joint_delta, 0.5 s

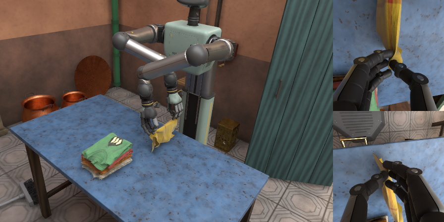R joints 94 1 -111 123 -57 -15 117, 287 97 931, 0 25 -97, 0 97 25, 0, tips 0 -9 145, 23 -1 144, 0 8 149, -23 -2 146. L joints 100 10 -121 93 -73 7 81, 509 102 934, -1 21 -98, 0 98 21, 0, tips 0 10 145, 23 -1 146, 0 -7 148, -23 2 145. Torso joints 807. Base. Camera 1414 865 1716, -70 -52 -48, -62 78 6

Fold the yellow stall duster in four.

R489537470524531469469500t500511495i500501500m500488495r500496498 L481473502472506497505500t500490496i500502499m500510497r500500500 T499 B500500500
